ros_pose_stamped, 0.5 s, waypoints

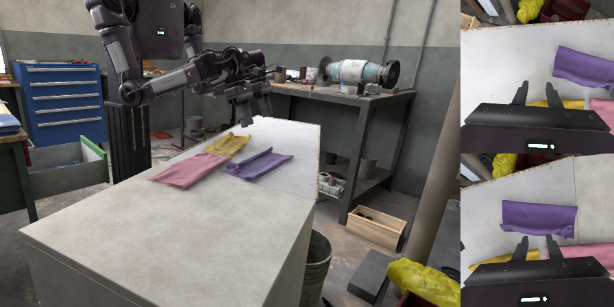R 544 -100 937, 35 1 -94, 1 -100 0, 36. L 541 91 937, 35 1 -94, 2 -100 0, 36. Base. Camera 923 -945 1160, -43 84 -34, 88 47 4
right_pose: {position: {x: 0.5440, y: -0.0995, z: 0.9368}, orientation: {x: -0.984, y: -0.007, z: -0.180, w: 0.002}}
right_gripper: {position: 0.0363}
left_pose: {position: {x: 0.5412, y: 0.0906, z: 0.9366}, orientation: {x: -0.984, y: -0.010, z: -0.180, w: 0.002}}
left_gripper: {position: 0.0359}
base: {forward: 0.0000, left: 0.0000, turn_left: 0.000}

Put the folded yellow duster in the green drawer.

right_pose: {position: {x: 0.4696, y: -0.0686, z: 0.8696}, orientation: {x: -0.994, y: -0.043, z: -0.097, w: -0.003}}
right_gripper: {position: 0.0393}
left_pose: {position: {x: 0.4517, y: 0.1317, z: 0.8704}, orientation: {x: -0.994, y: -0.043, z: -0.096, w: -0.006}}
left_gripper: {position: 0.0399}
base: {forward: 0.0000, left: -0.0003, turn_left: 0.000}
